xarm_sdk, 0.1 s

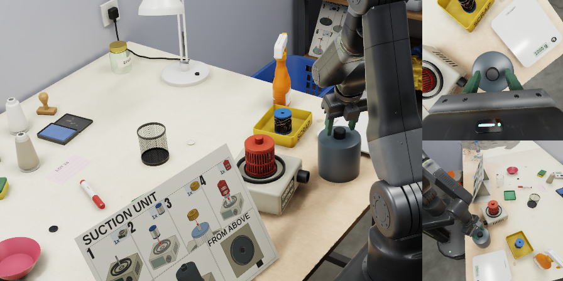R 397 -318 141, 25 -18 -95, -57 -82 0, 55. Camera -373 1040 1157, 56 -62 -56, -78 -63 -8
arm.set_servo_cartesian([396.5, -318.2, 140.8, 179.9, -18.0, -35.1])
arm.set_gripper_position(429)

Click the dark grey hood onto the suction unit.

arm.set_servo_cartesian([396.4, -317.9, 130.0, 179.9, -18.0, -35.1])
